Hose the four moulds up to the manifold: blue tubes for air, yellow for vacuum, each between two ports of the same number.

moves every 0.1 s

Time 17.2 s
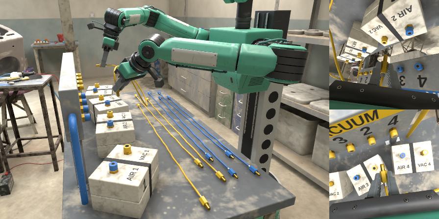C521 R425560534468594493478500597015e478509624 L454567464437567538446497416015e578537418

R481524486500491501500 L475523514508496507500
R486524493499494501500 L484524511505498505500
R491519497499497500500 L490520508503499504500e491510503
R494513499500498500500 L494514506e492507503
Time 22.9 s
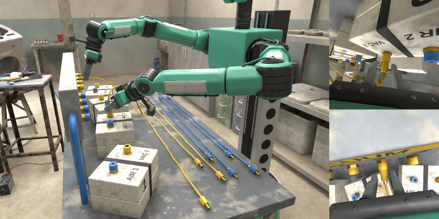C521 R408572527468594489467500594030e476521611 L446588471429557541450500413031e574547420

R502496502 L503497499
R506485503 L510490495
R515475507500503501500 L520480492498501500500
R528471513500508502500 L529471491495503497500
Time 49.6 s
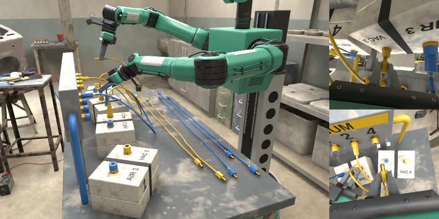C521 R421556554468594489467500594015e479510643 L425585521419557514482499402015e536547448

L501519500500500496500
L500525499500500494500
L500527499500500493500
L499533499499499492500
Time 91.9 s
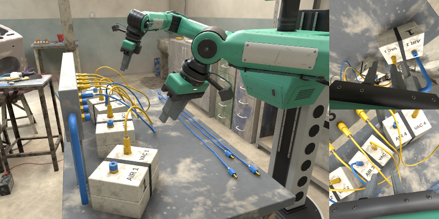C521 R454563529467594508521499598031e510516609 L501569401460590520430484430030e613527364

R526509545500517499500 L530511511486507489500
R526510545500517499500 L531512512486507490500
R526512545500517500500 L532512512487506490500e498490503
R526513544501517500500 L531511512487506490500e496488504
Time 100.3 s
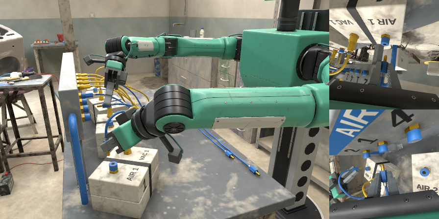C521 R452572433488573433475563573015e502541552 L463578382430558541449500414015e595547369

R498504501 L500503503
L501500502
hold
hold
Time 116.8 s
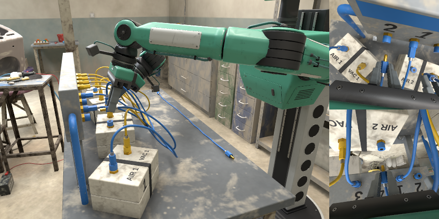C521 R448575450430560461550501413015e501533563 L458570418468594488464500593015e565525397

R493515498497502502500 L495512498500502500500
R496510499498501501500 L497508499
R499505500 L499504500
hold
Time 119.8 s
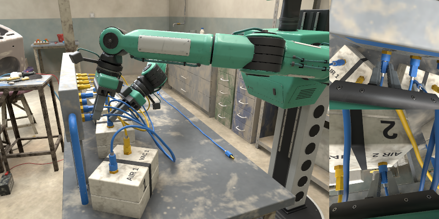C521 R449589450429559462548501412015e500542560 L448573414467593488466500594015e557529407

R495531500 L486505492
R496529500 L487505492
R498520500502500496500 L491503495499499502500
R500509500501500499500 L496501497500499500500
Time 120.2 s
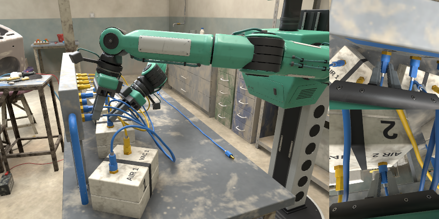C521 R449589450429558461548501412015e500543560 L448572414467594488466500594015e557530408

R501502501500500500500 L500500499500500500500
R502496501499500501500 L503499500500500500500
R502495501 L503499501
hold
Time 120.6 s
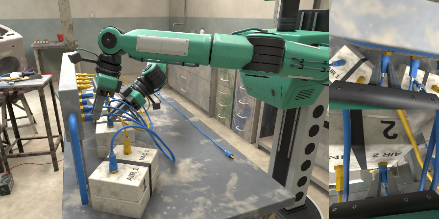C521 R449589450428558461548501412015e500542562 L448572414468594488466500594015e558528406

hold
R502497501500500500500 L503497501
hold
hold
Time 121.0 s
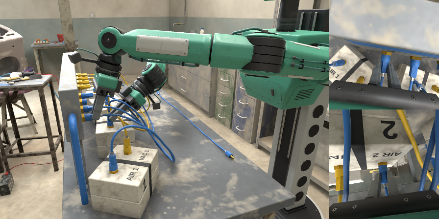C521 R449589450429558461548501412015e500542562 L448572414468594488466500594015e559528405

hold
R503497502500500501515 L503497502500500500516
hold
hold
R501501501
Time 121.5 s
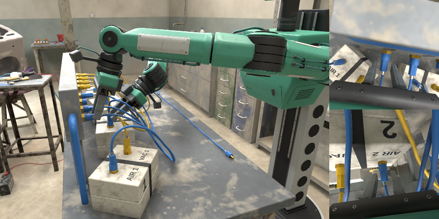C521 R450588450428558461548501412030e500541562 L449572414468594488466500594031e559528405

R502499502 L501498500
R510491506499500501500 L504491501
R520479511501499501500 L511482504500499500500
R529468515505497499500 L519474507500496500500
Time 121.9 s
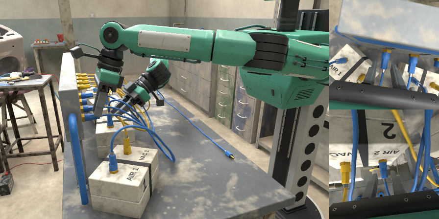C521 R453584452428557461549502413030e500539565 L451568415468594488465500594031e560526404

R532461517508495497500 L525474509500493500500
R530460521511492496500e505464516 L530482510500490500500
R526464527514491495500e506465520 L532492510500487500500
R521474538515491494500 L533498510501486500500
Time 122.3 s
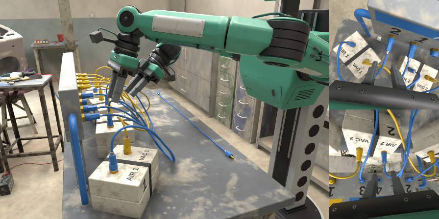C521 R467568461435567464558512420030e502524574 L463561418470594483452500588031e567519397

R516485547515490494500 L533502510501487499500
R512494554514491495500 L533507509500487499500
R509499557513491495500 L534509509500487500500
R508501557513491495500e509495545 L534510508500487500500
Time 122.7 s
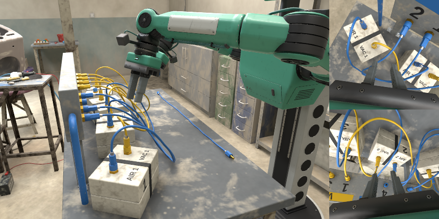C521 R473564483446579470570522432030e505520592 L477563422474594478435500576031e574517390

R509500557514492495500 L534509508500486499500
R509500557514492495500 L534509508500486499500
R508501557513491495500 L535510508500487499500
R508502558513491495500 L534510508501487500500e510499492
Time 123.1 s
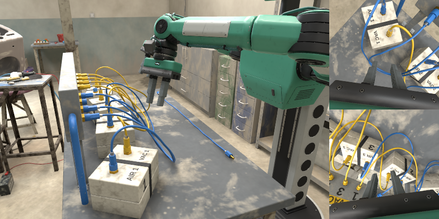C521 R477564508456587480580529448030e510519611 L492568425479594472421500561031e580517386

R508503558514492495500 L534509508501486500500e509497494
R509505557514492495500 L535509508500486499500
R509508557514491495500 L535510508500487499500
R508510557514491495500e518507532 L534510508500487500500
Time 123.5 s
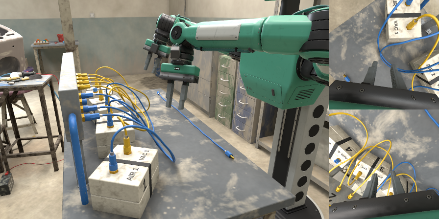C521 R481566533464593493588531465030e518521628 L507573429485594469410500543031e584516383

R507512556514492495500 L534509508500487500500
R508513556514492495500 L535509508500487499500
R508514556514491495500 L534509508500486499500
R508514555513491495500 L534509508500486500500
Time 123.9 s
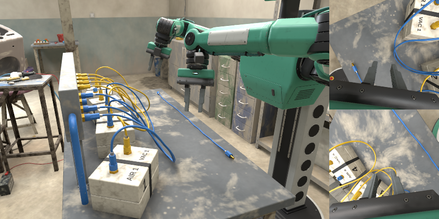C521 R485572558472596507594529484030e527526642 L522577432492594466403500524031e587516380

R507515555513492495500 L534510508501487500500e506500496
R508515555514492495500 L535510508501487500500
R508514555514492495500e524513524 L535509508500486500500
R508514555514492495500 L535510508500486499500
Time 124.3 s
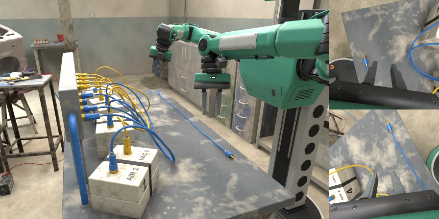C521 R488579582477595523597523501030e538533654 L537582436498594465400499503031e590516378

R507513555513491496500 L533511507500487499500
R507514554513491496500 L531514507500487499500
R507517551514492496500 L527519507500487500500
R506525544515491495500 L520527505500487500500e495510499
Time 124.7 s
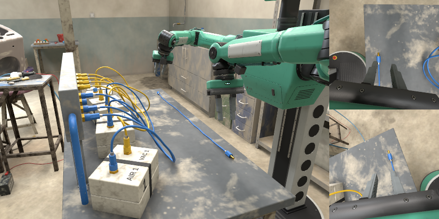C521 R491586606480590538597514518030e551542663 L551588439506594465401500483031e590519377

R504532533514491495500 L513532502501488500500e493513501
R502534517512492496500 L506530501500490500500
R501530505509494497500 L503524500500493500497
R501523501506496498500 L502517499501496500497
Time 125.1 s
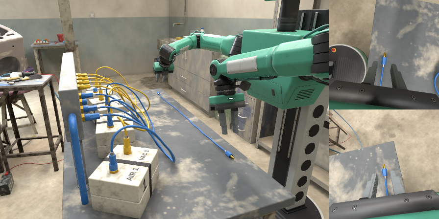C521 R492601615481584551595502531030e553545664 L554601440511594467405500468029e587525377

R501514500504498499500 L502510499501497500500
R501505499 L501504500
hold
L501499500
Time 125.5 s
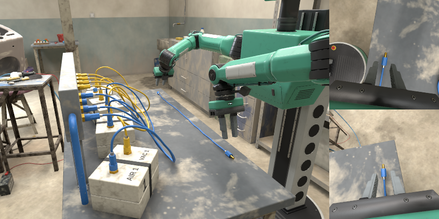C521 R492605616481582554594500533030e551545663 L554604440512594468406500465028e586527377

hold
hold
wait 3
R501499499 L501500498
R501499498 L500500498
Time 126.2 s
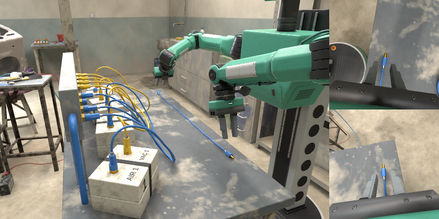C521 R492605615481582554594500533030e551545663 L554604439512594468406500465028e587527377

hold
hold
hold
R499505503500501500500 L502507498
R497513507500503500500 L502517497499501500500
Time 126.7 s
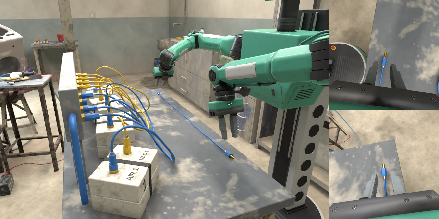C521 R492606616481582554595500533030e551545663 L554605439512594468406500466028e587527377

R495521508501505499500 L501525496
R494525508501505499500e490497493 L501528496
R496522505500504500500 L501524497
R500516502 L501518498
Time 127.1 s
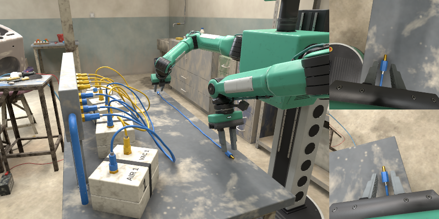C521 R489616619486582556597499526030e548545661 L554617438512593467406500466028e585534377

R502511500 L501512500500501501500
R501507500 L502507500
L502503499
L501501499
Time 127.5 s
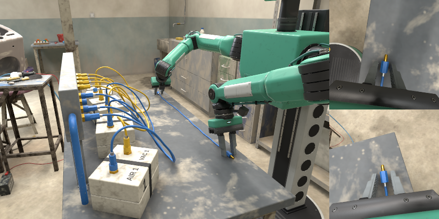C521 R489620619486582556597499525030e547546661 L554620438511594467406499467028e584536377

R501500499500500500470 L501501499500500500472
hold
hold
hold
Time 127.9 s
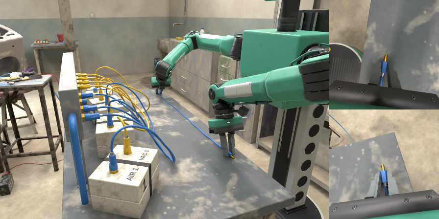C521 R490620619486582556597499525015e547546661 L554620438511594467406500467016e584536377

hold
hold
R501492498 L500494501e499494501
R501483496 L499486502e500489501
R502473493499501501500 L498477505e499486503
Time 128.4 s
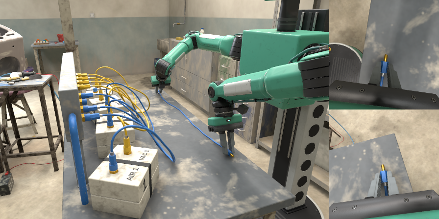C521 R489617618486582556597499526015e547545661 L553618438511594467406499467015e584534377

R502465490498502501500 L497471506500501500500
R497461486493504503500 L491465507501505501500
R492461482489507505500 L484462508502510502500
R490463481487509505500 L479461508502513503500
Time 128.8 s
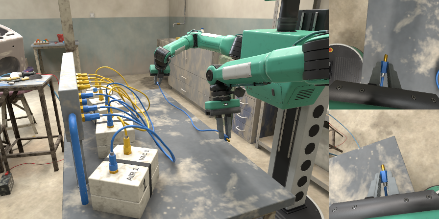C521 R488601613485586548598506519015e548543662 L549603442507594467403499475015e584526379

R489465481486510505500 L477463508501514504500
R489466481486510506500 L477464507501515504500e500481507
R489466481486509507500 L477464507502515504500e501482506
R489466481486509506500 L476465507502515503500e500485506
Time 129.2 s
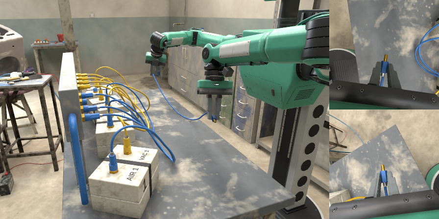C521 R482586604483594531598517502015e547540661 L538587445495595469400494497015e584518382

R488467480486510506500 L475466507502515503500
R486470480486510506500 L473469506502515504500
R484473480485509506500 L471472505502515504500
R481477479485509506500e493490494 L470476505501515504500
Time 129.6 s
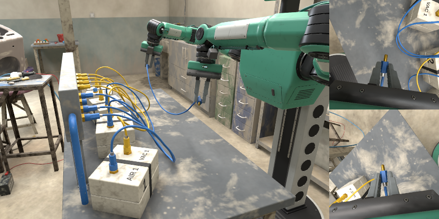C521 R475573596478597513595524482015e545537659 L526573448484595474403489520015e584513384

R479480479486509506500 L468478505501515504500
R476484478486509506500 L465481504502514504500
R474489477486509507500 L463484502502514504500
R471493476485509507500 L461488501502515504500
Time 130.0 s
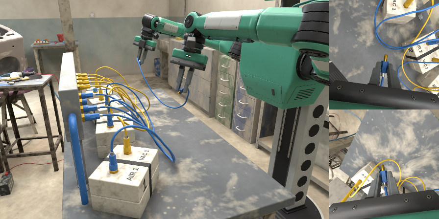C521 R464567587469595496589527464015e541534656 L510565451474595481410483541015e581513387

R469496476485509506500 L461491502502515504500
R468497477486509506500 L459492501502515504500e488506508
R467498477486510507500e487496488 L458493501502515504500e487506510
R467499476485510507500e487497488 L458493501502515504500
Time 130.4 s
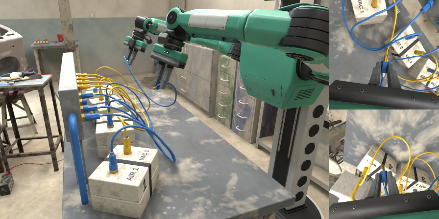C521 R449566577459589481580525445015e536533652 L491562452466594491423478560015e575516390

R467498476485509506500e486498487 L458493501502515505500
R467499477486509506500 L458494500502515505500
R467498477486509507500 L458494500501515504500
R467498477486509507500 L458494501501515504500
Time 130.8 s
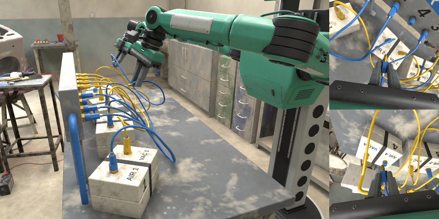C521 R433566567447579470569518430015e530533646 L472559452461592502440472575015e568520396

R467499478485510506500 L459495501502514504500
R467501477485510506500 L460503499502514504500
R468505477486509507500 L462511498502513504500
R472515481489507506500e485508483 L470520497501510503500
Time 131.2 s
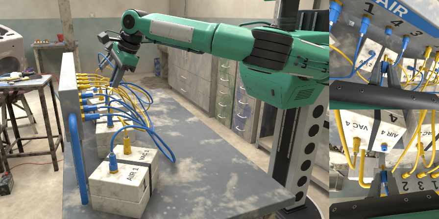C521 R418567557435566462556507417015e523535639 L453561452458590514459468585015e560526405

R478523486491506504500e486509484 L479524496501507502500
R485524490494504503500e489510487 L487522496501504501500
R491520493496502502500e492508490 L492517496500502501500
R495514495498502502500e494506492 L496512497500502501500
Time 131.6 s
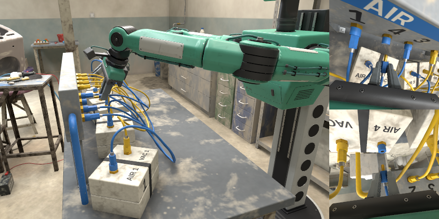C521 R409577552430559460550501414015e519539634 L445570451457589518466466588015e556533408

R497510497499502501500 L498507498
L500503499
L501501500
hold
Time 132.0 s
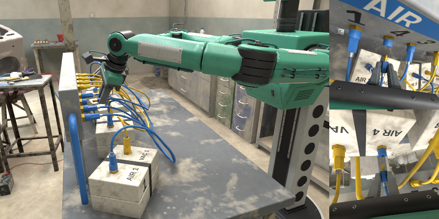C521 R408580552429558461549501413015e518540633 L444573451457588518467466588015e556535409

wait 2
R501499499
R502500499 L501498499
R505502500499500500500 L499498498
R507504500 L498498497
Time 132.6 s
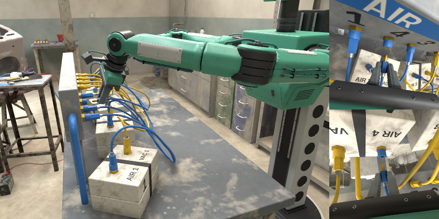C521 R409581552429558461549500413015e518540634 L444573450457589518467466588015e555535409

R507504501 L498499497
R506504501 L498499496
R505503500 L499498497
R503503499 L499498498
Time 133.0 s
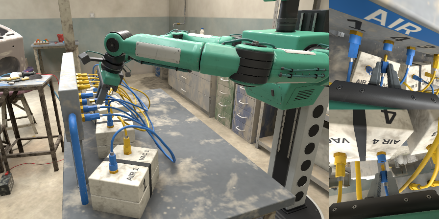C521 R411583552429558460549500413015e519541635 L442573449457589518467466588015e554535411

R502503499 L497499498
R502504499 L496499497
R502506500 L495499497
R501508500 L494499496
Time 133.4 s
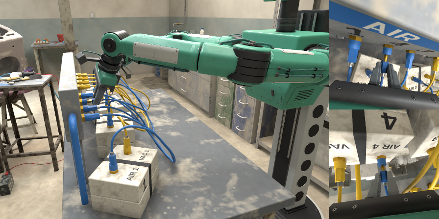C521 R411585552429558460549500413015e519542635 L440572448457589518467466588015e553535413

R501511499500500499500 L492500496499500501500
R500518500501500497500 L490501494499499502500
R498526500503500495500 L487502492499499503500
R497529501504500494500 L487503492499498503500
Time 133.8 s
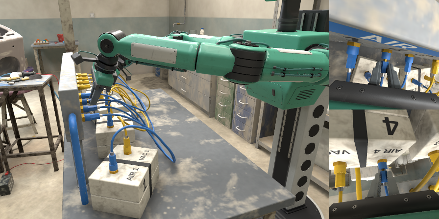C521 R411587552429558460549500413015e518544634 L438572448457588518468466588015e551536418

R495537501505500492500 L483505490498497504500
R495540502 L482505489
R495537502504501493500
R497530502504501494500 L489504493499498502500
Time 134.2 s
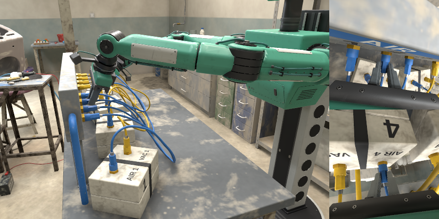C521 R411589552430558460549500413015e517544633 L436572447456588518468466588015e549537421

R499517501502501497500e500498500 L495502495500499501500
R501508500501501499500 L499500497500500499500
R502500499500500500500 L504499499500500499500
R502497499500500500500 L505498500500500499500
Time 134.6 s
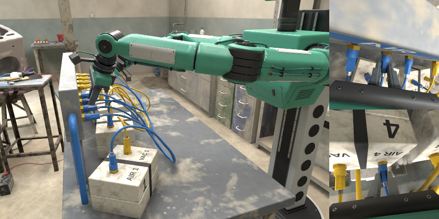C521 R411589552429558460549500413015e518543635 L436572447457588519468466588015e551536418

L505498500
hold
R502496499499500501500
hold
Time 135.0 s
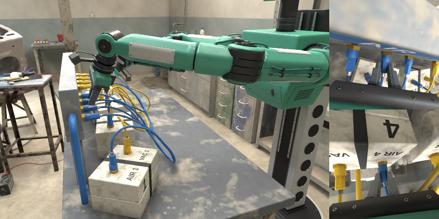C521 R411589552429558460549500413015e519543635 L436572447457588519468466588015e551536417

hold
L503498500500500500500
hold
hold
hold
L503498500
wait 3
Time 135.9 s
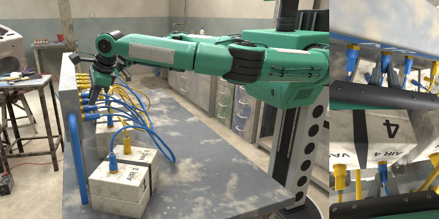C521 R411589552429558460549500413015e519543635 L436572447457588519468466588015e551535417

R502496499500500501516 L503498500500500500516
hold
hold
L502500499
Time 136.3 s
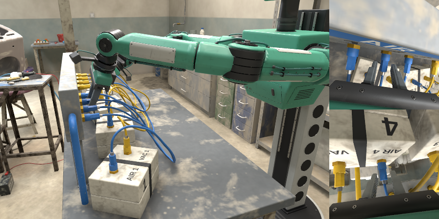C521 R411587552428557460549500413031e519543635 L437572447457588519468466588031e551535417

R503500501 L502499499
R510494505 L507490498
R519485510 L515480497
R530475514 L525472498
